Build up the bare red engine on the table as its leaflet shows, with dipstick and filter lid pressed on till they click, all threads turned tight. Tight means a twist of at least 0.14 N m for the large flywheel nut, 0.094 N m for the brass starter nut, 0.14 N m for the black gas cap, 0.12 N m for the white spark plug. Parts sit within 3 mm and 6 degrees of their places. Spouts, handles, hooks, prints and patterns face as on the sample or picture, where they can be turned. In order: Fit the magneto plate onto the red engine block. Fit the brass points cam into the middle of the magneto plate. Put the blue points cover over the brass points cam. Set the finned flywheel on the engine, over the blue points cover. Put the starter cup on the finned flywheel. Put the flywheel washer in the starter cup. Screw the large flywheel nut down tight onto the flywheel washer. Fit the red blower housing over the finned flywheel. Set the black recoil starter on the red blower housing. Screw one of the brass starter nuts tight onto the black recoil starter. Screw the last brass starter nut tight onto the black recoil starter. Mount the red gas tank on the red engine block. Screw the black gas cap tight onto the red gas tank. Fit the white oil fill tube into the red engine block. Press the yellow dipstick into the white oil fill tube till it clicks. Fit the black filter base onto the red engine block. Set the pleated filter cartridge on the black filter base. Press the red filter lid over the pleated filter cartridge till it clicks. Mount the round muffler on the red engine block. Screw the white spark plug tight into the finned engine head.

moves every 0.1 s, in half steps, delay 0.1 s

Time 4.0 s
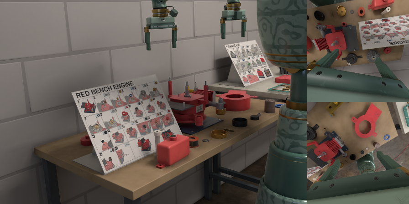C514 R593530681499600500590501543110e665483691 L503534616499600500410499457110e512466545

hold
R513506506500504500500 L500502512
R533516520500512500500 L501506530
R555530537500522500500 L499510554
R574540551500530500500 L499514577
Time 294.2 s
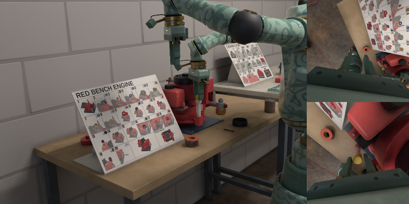C514 R540589611500600500472500596034e590524663 L512542545499600500480500598034e559512495

R500472500
R501444504 L504500503500500500503
R509416516 L517506515500504500500
R516400532 L534514535500508500507
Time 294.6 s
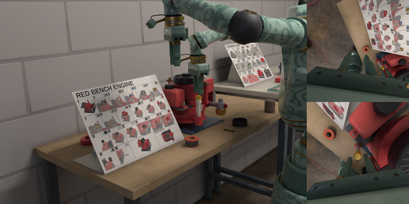C514 R540580611500600500472500596034e590521664 L513543545499600500480500598037e559512495

R528410558 L552520559500510500500
R538432582 L567528576500514500507
R544456602 L576532583500516500500
R548470611 L578532586500516500507
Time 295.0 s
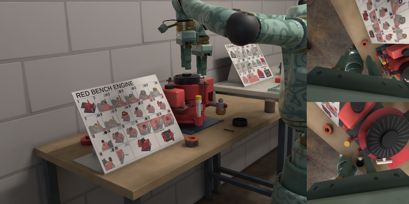C514 R547563625499600500471500596034e594508677 L525548559499600499489500599051e557513496

R554474616 L578532586500516498500
R553476618 L580532584502516498508
R553476618 L580532584502516498500
R554476616 L578532586500516500507
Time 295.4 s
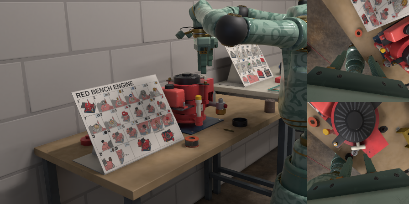C514 R557558650499600499471500596034e607504700 L541555577499600500501500600066e551514505

R554476616 L578534586500516500500
R553478618 L580534586500516498507
R553478618500500498500 L580532584502516498500
R554478616 L578534584502516498504
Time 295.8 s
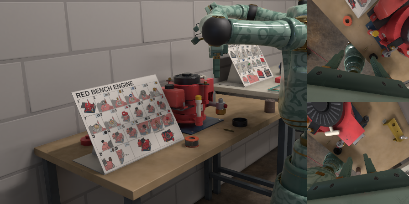C514 R568552675498600499471500596034e625503717 L558563596499600499513501599080e544515523

R554476616 L578536584502516500500
R553476618500500498500 L576540583500516500500
R553476618 L571554576500516498500
R554476616 L564570571502516498500
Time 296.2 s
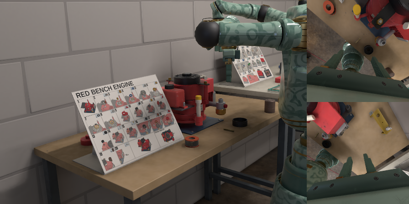C514 R580547700499600499471501596034e644504726 L574571614499600499525501597084e541518547

R550478611 L559580566502516500500e520574587
R548480605 L554584561502516500500
R538484582 L544592547502516500500
R526490556 L531598532502514500500
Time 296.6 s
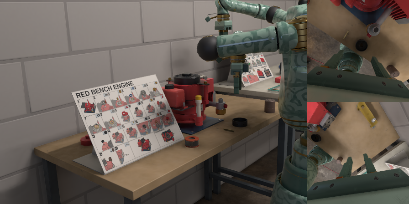C514 R590543723499600499471501596034e659507730 L586589627499600499536501593084e545532566

R513494527 L513604517502510500500
L503600505502506500500
L498580498
L498554498e515548486
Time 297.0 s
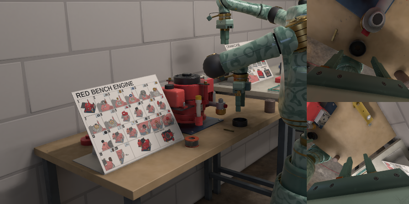C514 R592542728499600499471501596034e662507730 L589610630500600500543500590084e551549570

L498528500
hold
hold
L500500498
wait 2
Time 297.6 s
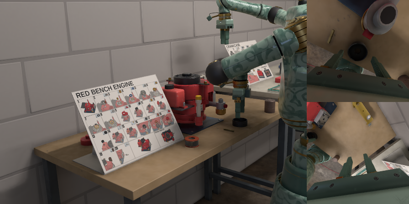C514 R592542728499600499471500596034e662507730 L589616630499600500543500590084e553555568

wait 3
L500514498
L500530498
L500536498
L500534498
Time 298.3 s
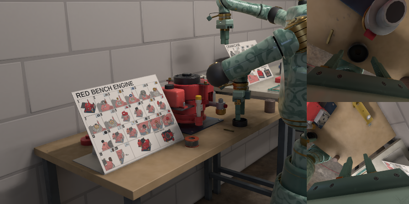C514 R592542728499600499471500596034e662507730 L589619630499600500543500590084e554558568

L500526500500500500500
L500516500
L500506500
L500502500500500500460
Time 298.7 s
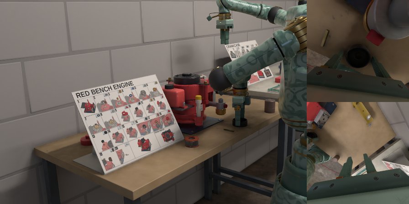C514 R592542728499600499471500596034e662507730 L589625630500600500543500590084e556561567

L500500500500500500460
L502498500500500500460
L500498498500500500490
L500496498500500500490
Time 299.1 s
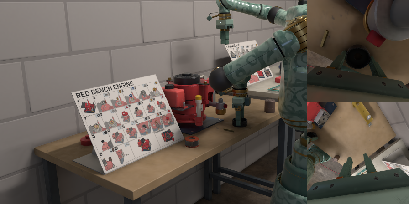C514 R592542728499600499471500596034e662507730 L589625630500600500543501590067e556561567

L500484500500500500490
L502466500500498500500
L502440500500484500500
L500416500500468500500
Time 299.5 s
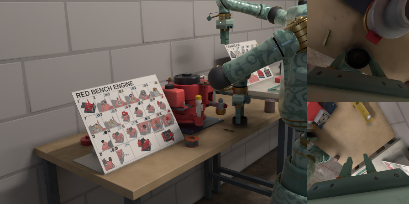C514 R592542728499600499471500596034e662507730 L589622630499600500542500591067e555559567

L498396500500458500500
L495388503498454500500
L479388512498454500500
L465392524498454500500e486408512
